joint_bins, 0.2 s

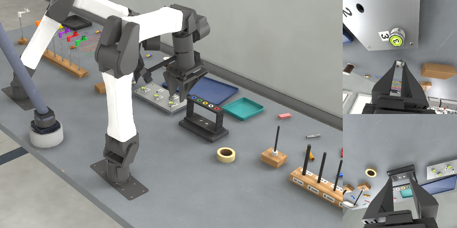R joints 10 -3 97 76 92 10, 308 -255 162, 16 0 -99, 1 100 0, 42. L joints 32 32 84 67 116 105, 420 114 27, 18 39 -90, -95 32 -6, 19. Camera -579 -1245 885, 57 65 -51, 76 -65 3

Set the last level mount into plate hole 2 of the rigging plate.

128 128 128 128 128 128 143 128 128 134 125 129 134 55
